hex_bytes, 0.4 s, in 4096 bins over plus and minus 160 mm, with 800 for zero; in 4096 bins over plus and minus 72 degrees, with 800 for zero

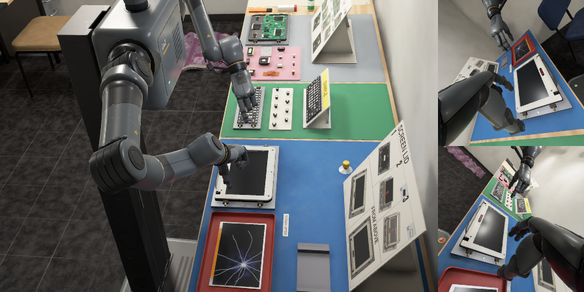R -39 1036 1128, 19 98 1, 42 -9 90, 72, tips 17 2 124, 28 91 125, 6 91 125, -13 40 67. L 6 1040 1443, 18 98 -5, -18 8 98, 47, tips 17 -3 124, 27 -90 125, 6 -44 75, -13 -40 66. Base. Camera 1999, -5 63 77, 100 8 0

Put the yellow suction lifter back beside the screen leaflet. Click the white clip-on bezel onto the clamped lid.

8008008008008008003EF8008008008008008008008008008008008008048027F98057FA8057FC800800800800800800800800800800800800800800800
